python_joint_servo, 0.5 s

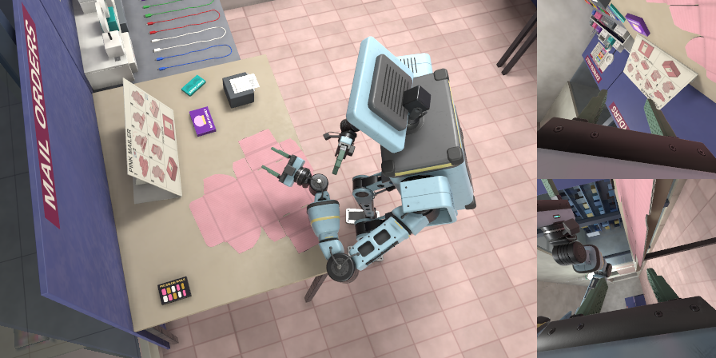R joints 14 38 -37 134 77 -24 32, 294 -14 54, 32 94 -9, -2 -9 -100, 69. L joints 90 38 -80 122 -17 -51 110, 571 30 204, 86 -51 -3, 44 77 -47, 65. Torso joints 379. Base. Camera 600 803 1682, -2 -42 -91, -100 -2 3
right.servo_j([0.253, 0.659, -0.637, 2.347, 1.346, -0.424, 0.558])
right.gripper.move(0.069)
left.servo_j([1.574, 0.668, -1.399, 2.130, -0.305, -0.882, 1.928])
left.gripper.move(0.065)
torso.move(0.379)
base.move(0.000, 0.000, 0.000)

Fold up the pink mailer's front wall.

right.servo_j([0.093, 0.590, -0.506, 2.355, 1.212, -0.417, 0.642])
